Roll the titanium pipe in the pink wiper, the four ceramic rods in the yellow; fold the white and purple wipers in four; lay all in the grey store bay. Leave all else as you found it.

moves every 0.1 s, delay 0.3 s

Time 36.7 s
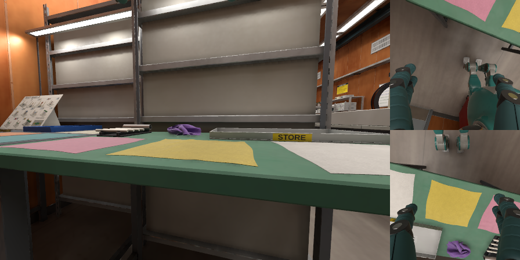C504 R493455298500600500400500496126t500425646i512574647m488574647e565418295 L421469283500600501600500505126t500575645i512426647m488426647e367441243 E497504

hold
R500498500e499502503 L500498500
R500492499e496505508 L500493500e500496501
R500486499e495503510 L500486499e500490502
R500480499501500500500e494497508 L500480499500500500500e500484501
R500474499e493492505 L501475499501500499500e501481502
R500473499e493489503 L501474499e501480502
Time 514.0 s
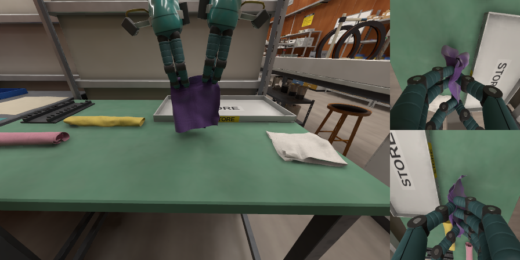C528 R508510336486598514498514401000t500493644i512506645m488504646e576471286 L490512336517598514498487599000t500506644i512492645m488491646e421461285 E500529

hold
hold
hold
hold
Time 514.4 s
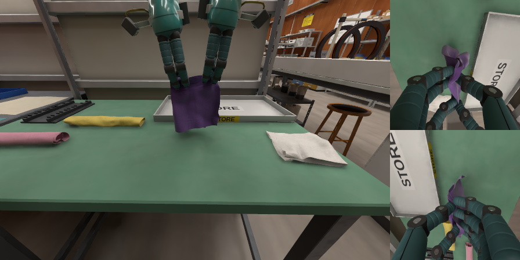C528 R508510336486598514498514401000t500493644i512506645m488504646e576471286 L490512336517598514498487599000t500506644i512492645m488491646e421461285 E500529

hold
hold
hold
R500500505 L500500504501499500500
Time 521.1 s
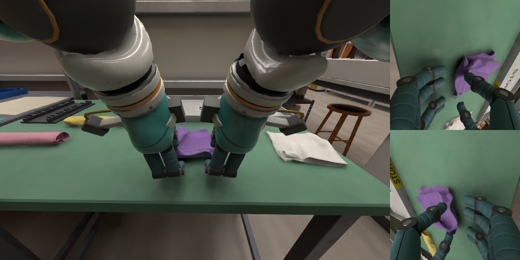C528 R510540304487588546493546411026t500478645i512521647m488521647e592493277 L488540303514588546493454589030t500524646i512477647m488477647e408477280 E500529

R509474514487498500500 L492473514486502500500
R508476517490498500500 L492475517489502499500
R507482517492499500500 L493481516492502499500
R505488514495500500500 L495488513495501500500
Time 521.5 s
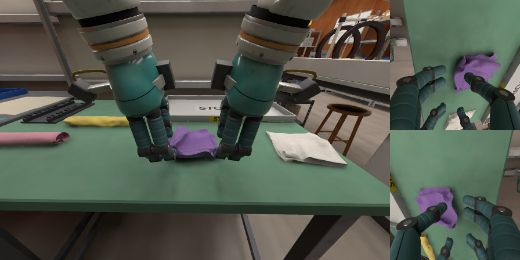C528 R513532304486595527496527404026t500478645i512521647m488521647e595485278 L485532304514595528496473596030t500524646i512477647m488477647e404468279 E500529

R503492509497500500500 L498492510497500500500
R501496504
L500499501
hold
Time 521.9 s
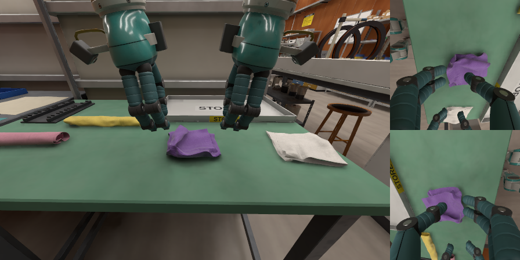C528 R516523311486598515497515401026t500478645i512521647m488521647e594479279 L482523310516598515498485599030t500524646i512477647m488477647e403464279 E500529

hold
R505499500500500502500t500499500i500501500m500501500 L500501502500504501500t500505500i500495500m500495500
R511497501499499505500 L501502505501509502500
R516496501499499508500 L503502507501514503500
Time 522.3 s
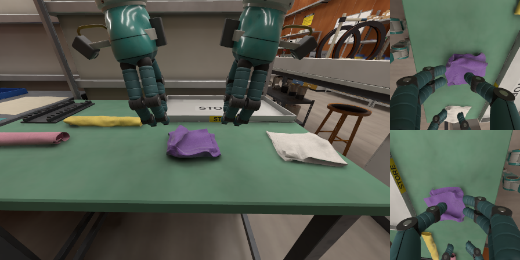C528 R516522312486598514498514401026t500478645i512521647m488521647e594479279 L482522311516598514498486599030t500524646i512477647m488477647e404463279 E500529

R518495500499500510500 L503503509501517503500
R519494500499500511500 L503503509502519504500
R518494501499499511500 L503504509502519504500
R516495501498499511500 L503504509501518503500
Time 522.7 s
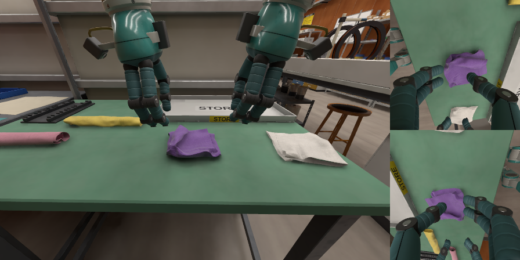C528 R521521312477597513497512401028t500477645i512522647m488522647e600479276 L483523314514598512514486598039t500529646i512473647m488472647e405463280 E500529

R514495501498499511500 L503504509501518503500
R513495501498500511500 L504504509502519504500
R511495501499500511500 L504505509502519504500
R508495501499499511500 L504505508502518503500
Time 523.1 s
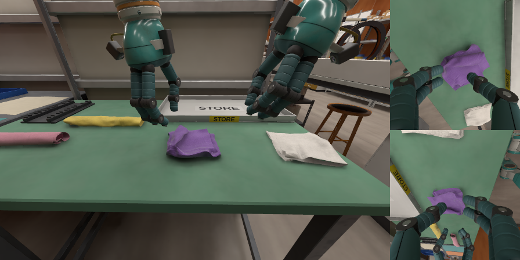C528 R528518312459591510496509400028t500477645i512522647m488522647e613482266 L484525318512599510545485588040t500529646i512472647m488472647e410465282 E500529

R505495501498499511500 L503505508502518503500
R503496501498499511500 L503505508502518504500
R502496501499499511500 L503505509501519504500
R501496501500499511500 L504505509501519503500
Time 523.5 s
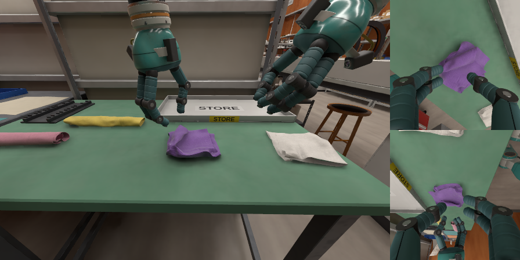C528 R532515312446584508496507400028t500477645i512522647m488522647e618484261 L485527322509599510565486574040t500529646i512472647m488472647e414465283 E500529

R500496501499499511500 L504505509501518503500
R500496501499499511500 L504505509500518503500
R500496502499499511500 L505505510499519503500
R500497502499499511500 L506506510500519502500
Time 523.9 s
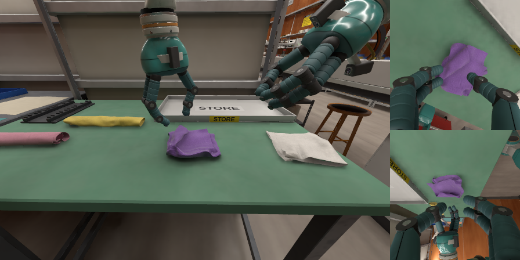C528 R532513313433574506497504400028t500477645i512522647m488522647e620488256 L487529326507599510584489553040t500529646i512472647m488472647e418466285 E500529

R499497501499499511500 L506506510500518502500
R497496501500500511500 L505507509500518503500
R497496502500499511500 L505507508500519503500
R497497502499499511500 L504509507500519503500
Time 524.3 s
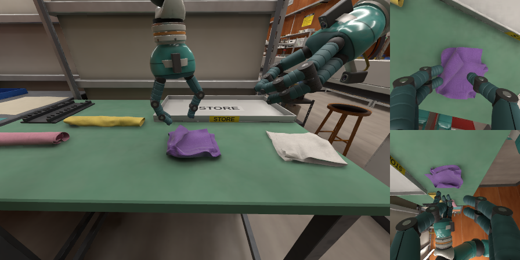C528 R532511313422562503498502400028t500477645i512522647m488522647e621493253 L489531330505600507596494527040t500529646i512472647m488472647e424467286 E500529

R496497502499499511500 L503510506499518503500
R494497502499499511500 L502514504499516502500
R494497502499499510500 L502518502500514502500
R494498502500499508500 L500518501500508501500
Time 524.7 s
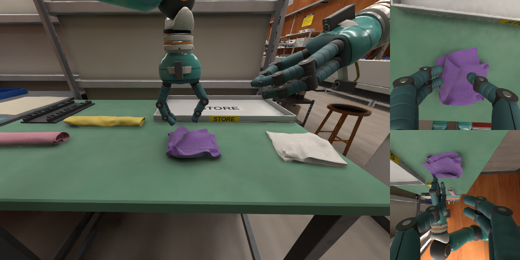C528 R530509314412548502498501400028t500477645i512522647m488522647e620499251 L491535334501600506600499499040t500529646i512472647m488472647e430469287 E500529

R496499501500500506500 L500514500
R498499500 L500508500
R499500500500500501500 L500503500
hold
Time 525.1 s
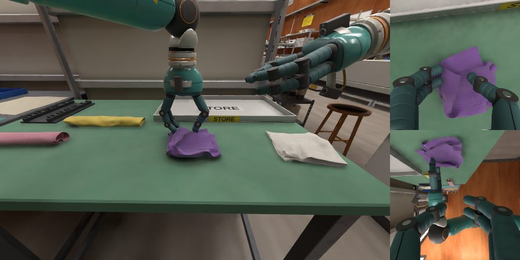C528 R528508315407536500500500400028t500477645i512522647m488522647e617505251 L491542334500600505599501483040t500529646i512472647m488472647e434472287 E500529

hold
L499502500t500496500i500504500m500504500
L498503500t500495500i500505500m500505500
L498503500t500495500i500505500m500505500
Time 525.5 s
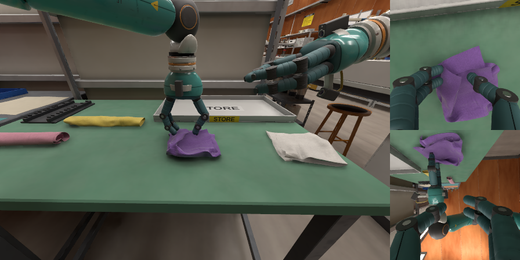C528 R527508315406534500500500400028t500477645i512522647m488522647e616507250 L491543334500600505599501483040t500529646i512472647m488472647e434474287 E500529

L499502500t500495500i500505500m500505500
Lt500495500i500505500m500505500
Lt500495500i500505500m500505500
Lt500495500i500505500m500505500
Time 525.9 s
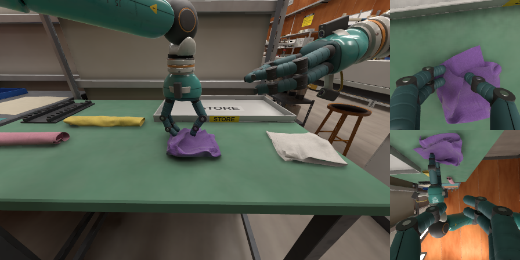C528 R527508315406534500500500400028t500477645i512522647m488522647e616507250 L491544334500600505599501483030t500524646i512477647m488477647e433474287 E500529

Lt500495500i500505500m500505500
Lt500495500i500505500m500505500
Lt500495500i500505500m500505500
Lt500495500i500505500m500505500
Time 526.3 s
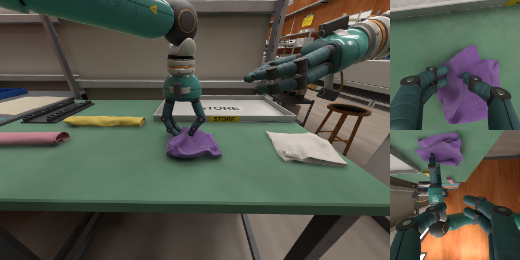C528 R527508315406534500500500400028t500477645i512522647m488522647e616507250 L491544334500600505599501483018t500518646i512483647m488482647e433474287 E500529

Lt500495500i500505500m500505500
Lt500495500i500505500m500505500
Lt500494500i500505500m500506500
Lt500494500i500506500m500506500
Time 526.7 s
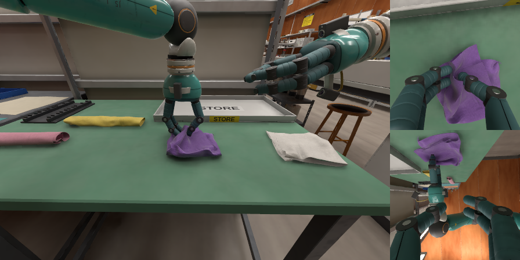C528 R527508315406534500500500400028t500477645i512522647m488522647e616507250 L491544334500600505599501483009t500513646i512488647m488487647e433474287 E500529

Lt500494499i500506499m500506499
Lt500495499i500507499m500508499
Lt500498499i500508499m500508499
Lm500509499
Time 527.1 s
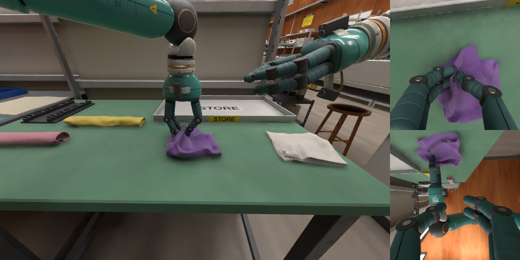C528 R527508315406534500500500400028t500477645i512522647m488522647e616507250 L491544334500600505599501483001t500509647i512492648m488491648e433474287 E500529

Lt500492497i500506497m500506497
Lt500486495i500508496m500508496
Lt500483494i500509495m500510495
Lt500485494m500511495
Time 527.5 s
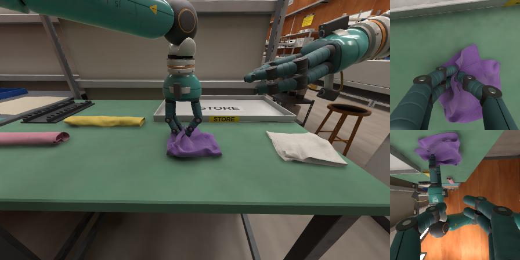C528 R527508315406534500500500400028t500477645i512522647m488522647e616507250 L491544334500600505599501483000t500512648i512495649m488494649e433474287 E500529

Li500511495
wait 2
L499497500
L499493500
L500488500
L500486500
L500485500
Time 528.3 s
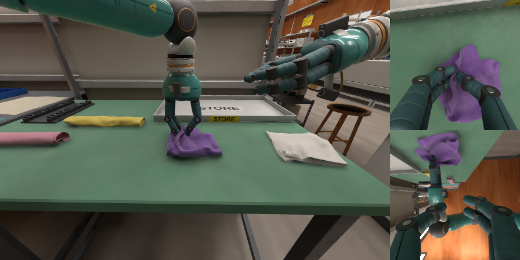C528 R527508315406534500500500400028t500477645i512522647m488522647e616507250 L490543334500600505599501483000t500509648i512493648m488493649e433473287 E500529

L500486500
L501488500
L500492500
L500496500
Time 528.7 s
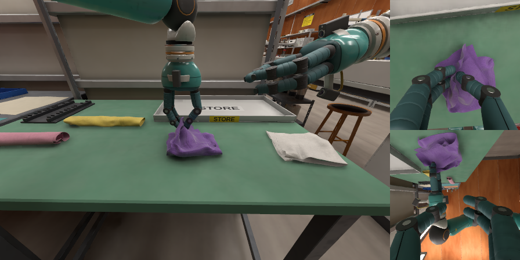C528 R527508315406534500500500400028t500477645i512522647m488522647e616507250 L490537334500600505599501483000t500509648i512493648m488493649e432471287 E500529

hold
hold
hold
hold
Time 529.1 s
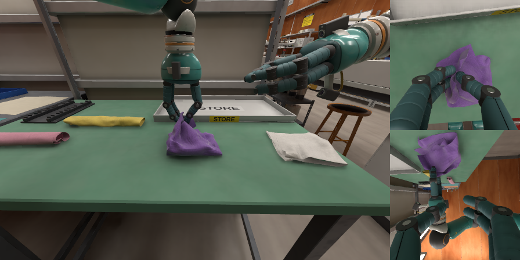C528 R527508315406534500500500400028t500477645i512522647m488522647e616507250 L490534334500600505599501483000t500509648i512493648m488493649e432469287 E500529

L499493497501501500500
L498485494501502500500
L497476492501502500500
L496472490500502500500
L496469489500503500500
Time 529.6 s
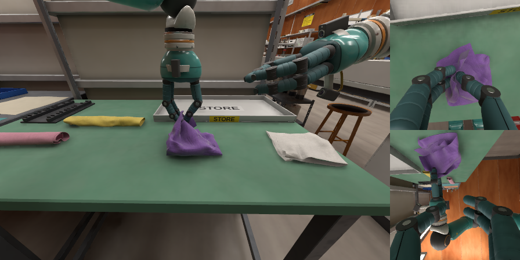C528 R527508315406534500500500400028t500477645i512522647m488522647e616507250 L490532333500600506598501482000t500509648i512493648m488493649e431468287 E500529

L496468489501503500500
L496469490501503501500
L496469491501503501500e493479496
L495468492501503500500
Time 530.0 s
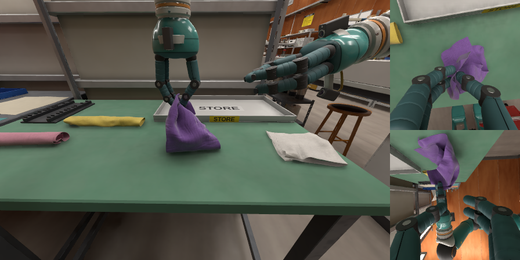C528 R527508315406534500500500400028t500477645i512522647m488522647e616507250 L488518328500600507598501478000t500509648i512493648m488493649e426460286 E500529

L495468492501503500500
R500500500 L495468493501504501500
L495468494501506501500
L495468494501506501500
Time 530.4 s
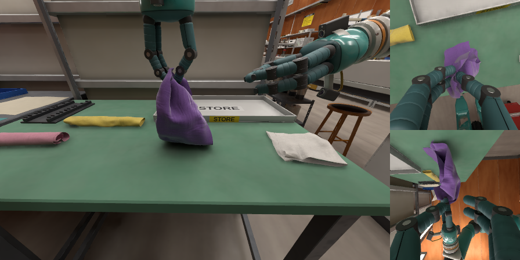C528 R527508315406534500500500400028t500477645i512522647m488522647e616507250 L487506325500600509597502474000t500509648i512493648m488493649e423453285 E500529

L495469493502506501500
L494468494502506500500
L493467495502506501500
L494468495501506501500
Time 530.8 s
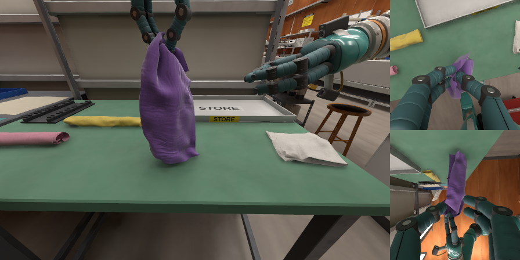C528 R527508315406534500500500400028t500477645i512522647m488522647e616507250 L485492322499599511594504467000t500509648i512493648m488493649e421446283 E500529

L494468495502506501500
L494468496502506501500
L494469497502506501500
L495475498501505500500e498482492
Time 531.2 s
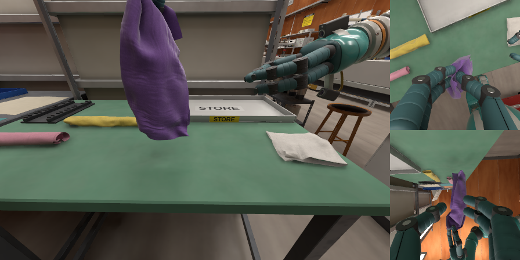C528 R527508315406534500500500400028t500477645i512522647m488522647e616507250 L482478320499599514591507458000t500509648i512493648m488493649e419439280 E500529

L496483498501503500500e498482491
L498492499e499489494
L500497500
hold
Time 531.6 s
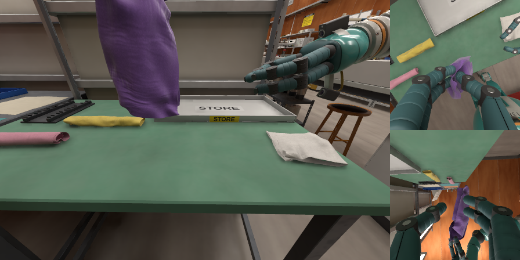C528 R527508315406534500500500400028t500477645i512522647m488522647e616506250 L479466319500599517587508451000t500509648i512493648m488493649e418432277 E500529

hold
hold
hold
hold
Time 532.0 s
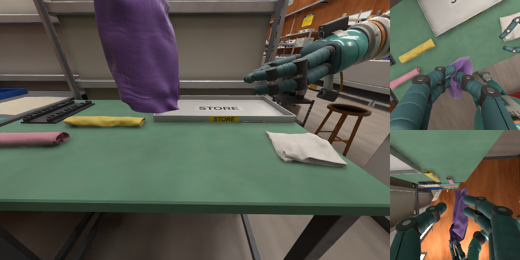C528 R527508315406534500500500400028t500477645i512522647m488522647e616507250 L479465319500598517587509451000t500509648i512493648m488493649e417429276 E500529

hold
E500495
E500476
E500451
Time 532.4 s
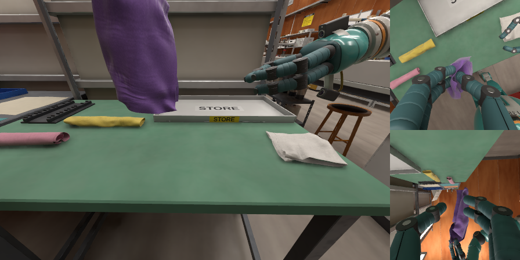C528 R527508315406534500500500400028t500477645i512522647m488522647e616507250 L479465319500598517587509451000t500509648i512493648m488493649e417429275 E500529

E500434
E500439
hold
hold
